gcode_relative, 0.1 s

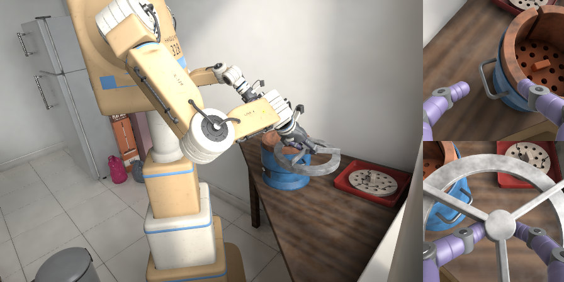R 465 -143 249, 51 39 -77, 62 -79 1, 24, tips 0 -15 142, 0 25 147. L 429 206 241, 59 -24 -77, -26 -96 9, 50, tips 0 33 146, 0 -33 146. Base. Camera 176 -908 682, -1 90 -43, 99 -5 -11

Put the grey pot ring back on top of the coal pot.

T1 G91 G1 X0.1 Y23.9 Z0.2 A-0.2 B0.0 C2.8 S8.9
T2 G91 G1 X-7.5 Y11.3 Z2.3 A1.0 B-0.6 C-3.8 S49.7
